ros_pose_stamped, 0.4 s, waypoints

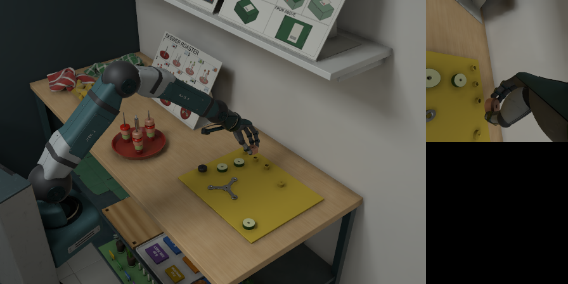R 692 -245 122, 10 -46 -88, 98 20 1, 28, tips 15 24 124, 24 67 125, 7 68 125. Base. Camera -461 -941 1081, 66 49 -57, 60 -80 0
pose: {position: {x: 0.6918, y: -0.2455, z: 0.1225}, orientation: {x: 0.615, y: 0.750, z: -0.151, w: 0.191}}
gripper: {position: 0.0282}
thumb: {thumb_x: 0.0151, thumb_y: 0.0244, thumb_z: 0.1244}
index: {index_x: 0.0242, index_y: 0.0673, index_z: 0.1253}
middle: {middle_x: 0.0067, middle_y: 0.0679, middle_z: 0.1249}
base: {forward: 0.0000, left: 0.0000, turn_left: 0.000}

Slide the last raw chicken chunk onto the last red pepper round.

pose: {position: {x: 0.6556, y: -0.1006, z: 0.1518}, orientation: {x: 0.533, y: 0.811, z: -0.131, w: 0.203}}
gripper: {position: 0.0132}
thumb: {thumb_x: 0.0155, thumb_y: 0.0305, thumb_z: 0.1229}
index: {index_x: 0.0235, index_y: 0.0637, index_z: 0.1249}
middle: {middle_x: 0.0066, middle_y: 0.0658, middle_z: 0.1242}
